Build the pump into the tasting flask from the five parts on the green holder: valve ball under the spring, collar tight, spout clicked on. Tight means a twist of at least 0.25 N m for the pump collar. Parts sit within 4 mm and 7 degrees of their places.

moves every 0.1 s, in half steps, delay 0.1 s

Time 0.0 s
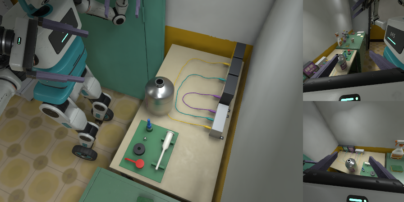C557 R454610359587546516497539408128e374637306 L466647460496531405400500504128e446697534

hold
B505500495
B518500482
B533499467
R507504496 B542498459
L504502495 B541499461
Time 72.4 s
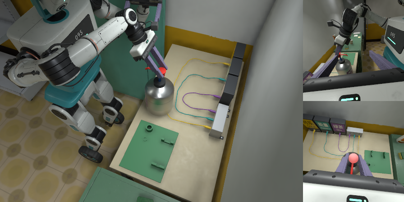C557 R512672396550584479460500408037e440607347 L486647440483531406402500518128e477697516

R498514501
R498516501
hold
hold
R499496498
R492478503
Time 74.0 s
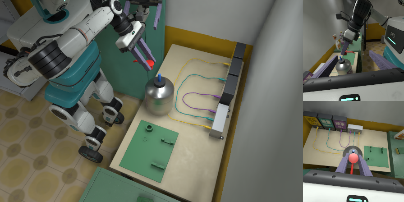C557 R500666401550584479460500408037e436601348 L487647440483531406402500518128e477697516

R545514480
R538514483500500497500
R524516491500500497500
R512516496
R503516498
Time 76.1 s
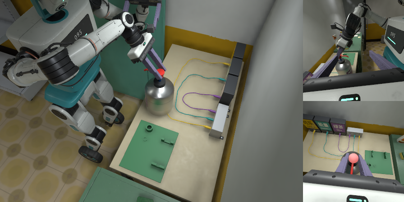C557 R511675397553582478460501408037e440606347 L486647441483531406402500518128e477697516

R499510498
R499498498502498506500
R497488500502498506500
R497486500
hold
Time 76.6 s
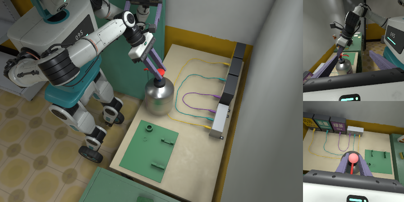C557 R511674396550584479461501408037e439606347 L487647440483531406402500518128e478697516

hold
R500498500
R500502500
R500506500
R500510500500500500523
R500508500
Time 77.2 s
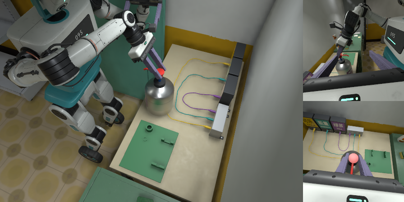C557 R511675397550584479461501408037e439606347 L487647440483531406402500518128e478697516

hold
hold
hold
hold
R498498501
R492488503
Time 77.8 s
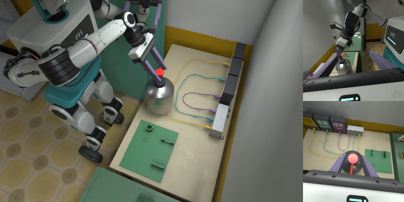C557 R511675397550584479461501408060e439607347 L487647440483531406402500518128e478697516

R487474506
R476456509
R465444510500502500520
R446446509
R429458507
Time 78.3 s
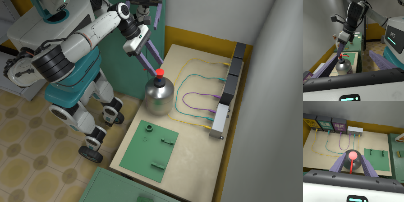C557 R505666398550584479460501408060e436602347 L487647440482531406402500518128e478697516

R427470501
R436478499e469474486
R452486500e475480491
R467492500
R484498500
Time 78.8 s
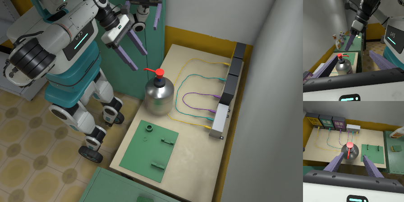C557 R488658399551584479460501408080e428595343 L486647440482531406402500518128e477697516

R497500500
hold
hold
hold
hold
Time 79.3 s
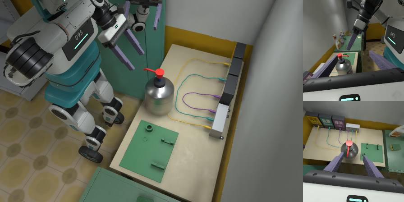C557 R486657399550584479460501408080e427594343 L487647440483531406402500518128e477697516

hold
hold
hold
hold
hold
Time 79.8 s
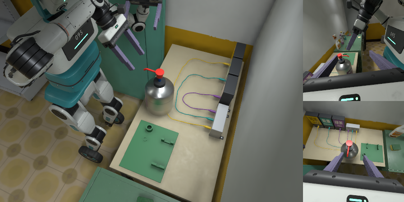C557 R486657399550584479460501408080e427594343 L487647440483531406402500518128e477697516

done
